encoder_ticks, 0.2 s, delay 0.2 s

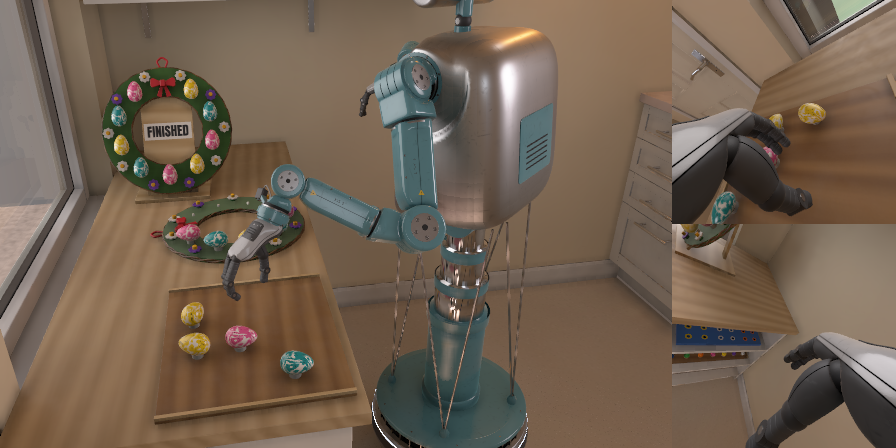R joints 29 17 -14 133 13 -115 24, 442 -203 202, 0 0 -100, 100 0 0, 96, tips 15 -12 123, 21 106 124, 4 106 125. L joints -23 17 57 125 8 -92 47, 162 612 86, 1 0 -100, -4 -100 0, 62, tips 15 -8 125, 24 -85 126, 6 -85 126. Torso joints 333. Base. Camera -621 1267 719, 58 -69 -44, -77 -64 -1
2383,2236,1883,3566,2200,738,2322,96,15,-12,123,21,106,124,4,106,125,1783,2240,2699,3473,2143,1002,2588,62,15,-8,125,24,-85,126,6,-85,126,333,0,0,2048

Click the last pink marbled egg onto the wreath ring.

2385,2236,1884,3567,2200,736,2322,96,15,-12,123,21,106,124,4,106,125,1913,2334,2747,3262,1973,857,2790,62,15,-9,125,24,-85,126,6,-86,126,332,0,0,2048
